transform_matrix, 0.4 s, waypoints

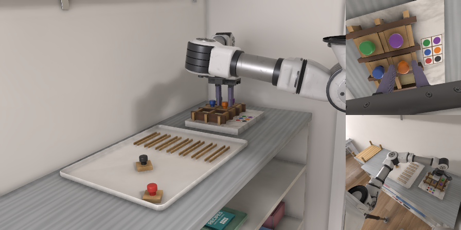R 687 -324 76, 0 1 -100, -100 9 0, 35. Base. Camera 168 886 435, 50 -81 -29, -86 -51 -6
matrix: -0.089 -0.996 -0.001 0.687 -0.996 0.089 0.010 -0.324 -0.010 0.002 -1.000 0.076; gripper: 0.035
base: 0.000 0.000 0.000

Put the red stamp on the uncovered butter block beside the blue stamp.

matrix: -0.090 -0.996 -0.001 0.686 -0.996 0.090 0.012 -0.320 -0.011 0.002 -1.000 0.084; gripper: 0.038
